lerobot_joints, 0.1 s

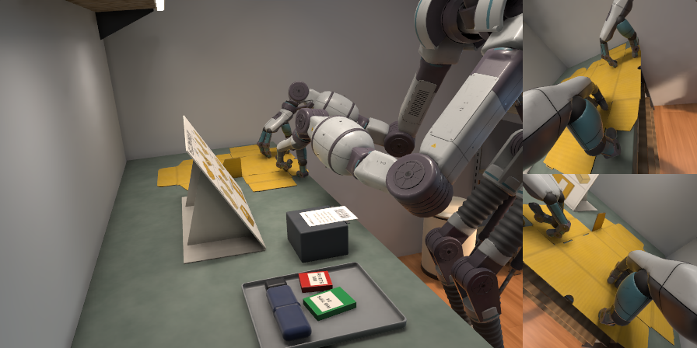R joints 33 20 21 109 39 -89 -30, 637 -436 23, 1 -1 -100, 93 36 1, 62, tips 22 16 153, 30 99 155, 6 99 154. L joints 67 18 -66 105 33 -63 22, 609 -197 5, 2 -11 -99, -62 78 -9, 27, tips 24 -24 134, 25 -90 135, 8 -54 93. Torso joints 441. Base. Camera 752 1184 489, -2 -95 -32, -100 5 -8
{"right_j1.pos": 33.5, "right_j2.pos": 20.3, "right_j3.pos": 21.0, "right_j4.pos": 108.6, "right_j5.pos": 39.2, "right_j6.pos": -88.8, "right_j7.pos": -29.7, "right_grip.pos": 52, "right_thumb_x.pos": 21.7, "right_thumb_y.pos": 16.3, "right_thumb_z.pos": 153.2, "right_index_x.pos": 29.9, "right_index_y.pos": 98.9, "right_index_z.pos": 154.9, "right_middle_x.pos": 5.9, "right_middle_y.pos": 98.8, "right_middle_z.pos": 154.4, "left_j1.pos": 67.0, "left_j2.pos": 18.2, "left_j3.pos": -65.7, "left_j4.pos": 104.7, "left_j5.pos": 32.9, "left_j6.pos": -62.6, "left_j7.pos": 21.5, "left_grip.pos": 23, "left_thumb_x.pos": 23.5, "left_thumb_y.pos": -24.4, "left_thumb_z.pos": 134.1, "left_index_x.pos": 24.9, "left_index_y.pos": -90.2, "left_index_z.pos": 135.0, "left_middle_x.pos": 8.5, "left_middle_y.pos": -54.4, "left_middle_z.pos": 93.2, "t1.pos": 440.7, "forward.pos": 0.0, "left.pos": 0.0, "turn_left.pos": 0.0}

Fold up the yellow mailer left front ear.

{"right_j1.pos": 33.0, "right_j2.pos": 20.0, "right_j3.pos": 20.9, "right_j4.pos": 107.7, "right_j5.pos": 39.1, "right_j6.pos": -87.7, "right_j7.pos": -30.6, "right_grip.pos": 52, "right_thumb_x.pos": 21.0, "right_thumb_y.pos": 16.8, "right_thumb_z.pos": 153.5, "right_index_x.pos": 29.7, "right_index_y.pos": 99.4, "right_index_z.pos": 154.4, "right_middle_x.pos": 5.9, "right_middle_y.pos": 98.7, "right_middle_z.pos": 154.4, "left_j1.pos": 67.3, "left_j2.pos": 17.6, "left_j3.pos": -65.5, "left_j4.pos": 104.6, "left_j5.pos": 33.0, "left_j6.pos": -62.7, "left_j7.pos": 21.8, "left_grip.pos": 21, "left_thumb_x.pos": 25.5, "left_thumb_y.pos": -28.0, "left_thumb_z.pos": 132.0, "left_index_x.pos": 24.2, "left_index_y.pos": -89.9, "left_index_z.pos": 135.2, "left_middle_x.pos": 9.2, "left_middle_y.pos": -54.3, "left_middle_z.pos": 92.9, "t1.pos": 440.2, "forward.pos": 0.0, "left.pos": 0.0, "turn_left.pos": 0.0}
